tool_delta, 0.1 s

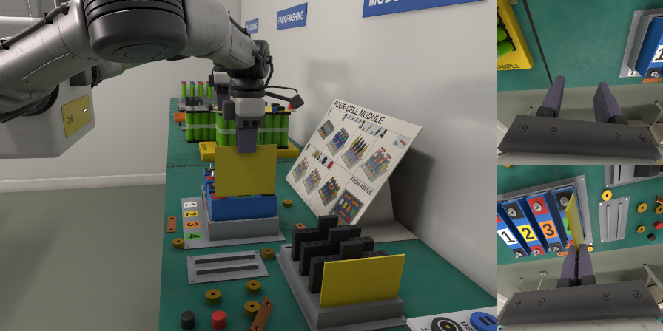R -1 196 714, 0 100 1, 20 1 -98, 2. L -70 174 1105, 0 100 0, -6 0 -100, 46. Base. Camera 1164, 1 32 95, 100 -2 0

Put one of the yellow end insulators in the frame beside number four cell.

R500500506500500500498 L500500500 B500500500
